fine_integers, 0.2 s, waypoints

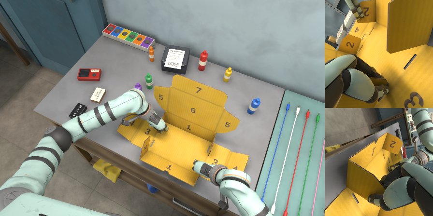R 453 -107 65, 42 1 -91, 0 100 1, 0, tips 13 32 104, 19 43 106, 4 42 104. L 537 110 17, 15 -1 -99, 4 100 0, 0, tips 13 -34 103, 18 -42 105, 4 -43 104. Base. Camera 167 -96 903, 46 24 -86, 44 -90 -1
45336,-10672,6451,20,27035,93,0,1334,3238,10412,1862,4251,10564,351,4233,10424,53658,10959,1716,549,29918,-56,0,1306,-3367,10335,1759,-4234,10538,376,-4311,10426,0,0,0

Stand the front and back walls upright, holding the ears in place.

45418,-10628,6358,8,27171,52,0,1605,5488,9377,1541,2529,9723,429,3657,10117,53672,10991,1409,546,29983,-55,0,1792,-5467,9334,1550,-2246,9455,402,-3847,10228,8,15,1
